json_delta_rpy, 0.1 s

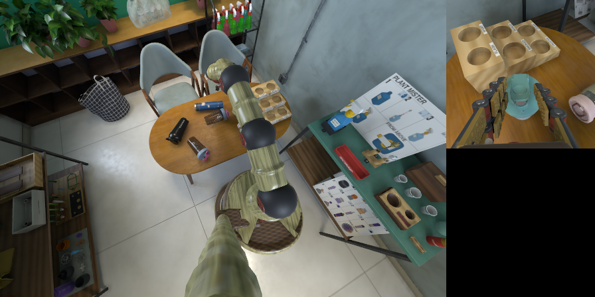R 762 -34 194, -9 -72 -69, -99 13 -1, 42. Camera 38 187 1058, 35 -4 -93, -11 -99 0

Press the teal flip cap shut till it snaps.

{"arm": {"position": {"x": -3.2, "y": -0.6, "z": 7.4}, "grip": 0.15}}
